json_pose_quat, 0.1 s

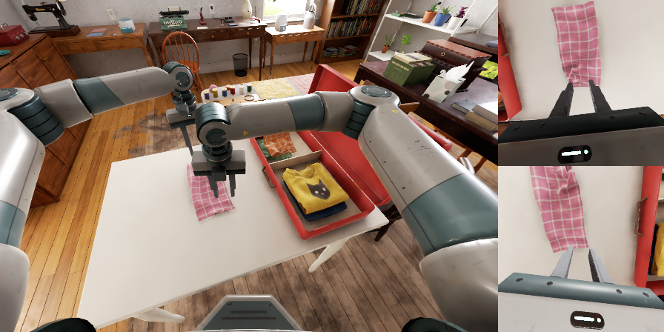R 461 77 94, 4 1 -100, 7 -100 -1, 39. L 645 189 98, -13 -6 -99, -38 93 0, 39. Base. Head 0 48. Camera 135 1 582, 67 0 -75, 0 -100 0
{"right": {"position": [0.461, 0.077, 0.094], "rotation": [0.007, -0.999, -0.033, -0.019], "gripper": 0.039}, "left": {"position": [0.645, 0.189, 0.098], "rotation": [0.069, 0.193, -0.979, 0.015], "gripper": 0.039}, "base": [0.000, 0.000, 0.000], "head": [-0.001, 0.838]}

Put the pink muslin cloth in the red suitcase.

{"right": {"position": [0.464, 0.072, 0.094], "rotation": [0.014, -0.999, 0.027, -0.023], "gripper": 0.042}, "left": {"position": [0.641, 0.202, 0.098], "rotation": [0.068, 0.112, -0.991, 0.028]}}
